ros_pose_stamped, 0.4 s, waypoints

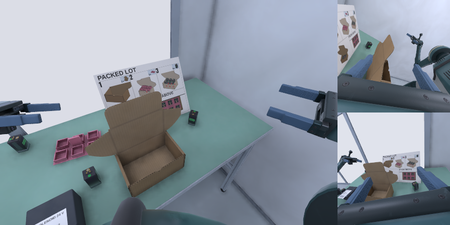R 334 -338 356, 79 61 -7, 61 -79 1, 110. L 457 225 317, 3 -99 -12, -91 -8 42, 99. Base. Camera 111 -18 571, 73 -16 -67, -21 -98 0
right_pose: {position: {x: 0.3339, y: -0.3382, z: 0.3556}, orientation: {x: -0.692, y: -0.237, z: -0.646, w: 0.218}}
right_gripper: {position: 0.1100}
left_pose: {position: {x: 0.4567, y: 0.2250, z: 0.3170}, orientation: {x: 0.637, y: -0.395, z: 0.365, w: 0.552}}
left_gripper: {position: 0.0994}
base: {forward: 0.0000, left: 0.0000, turn_left: 0.000}

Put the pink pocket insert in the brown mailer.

right_pose: {position: {x: 0.3340, y: -0.3381, z: 0.3556}, orientation: {x: -0.692, y: -0.237, z: -0.646, w: 0.218}}
left_pose: {position: {x: 0.4965, y: 0.2565, z: 0.2501}, orientation: {x: 0.680, y: -0.476, z: 0.329, w: 0.451}}
left_gripper: {position: 0.0414}
base: {forward: 0.0001, left: 0.0001, turn_left: 0.000}
